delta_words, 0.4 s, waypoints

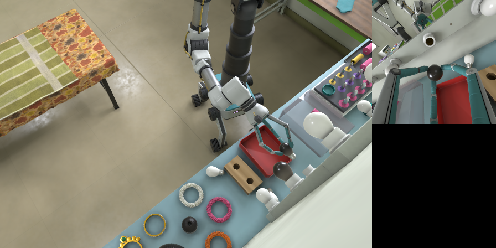R 335 1026 438, 65 45 -61, -58 81 -2, 39, tips 0 -24 199, 24 13 199, -23 12 199. Base. Camera 1194, -3 88 47, 100 4 0

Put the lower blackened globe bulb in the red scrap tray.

R right 10 down 67 away 18 tipaway 31 ccw 1 tipleft 15 close 16t500508498i491493497m508495498 B500500500
